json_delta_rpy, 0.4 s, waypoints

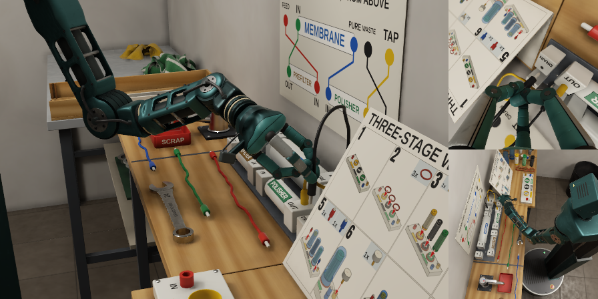R 391 -522 132, 44 -64 -63, 47 76 -45, 5, tips 0 -7 153, -13 -7 128, -9 5 151. Base. Camera -184 -1300 538, 44 83 -34, 88 -48 -3

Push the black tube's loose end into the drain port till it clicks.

{"arm": {"position": {"x": 7.7, "y": -12.7, "z": -14.5}, "rotation": {"roll": -2.5, "pitch": -2.8, "yaw": 0.5}, "grip": 0.12, "thumb": {"thumb_x": 0.0, "thumb_y": 30.9, "thumb_z": -22.5}, "index": {"index_x": 0.7, "index_y": 0.6, "index_z": -0.1}, "middle": {"middle_x": 20.1, "middle_y": -11.5, "middle_z": -15.0}}, "base": {"forward": -0.1, "left": 0.0, "turn_left": -0.1}}
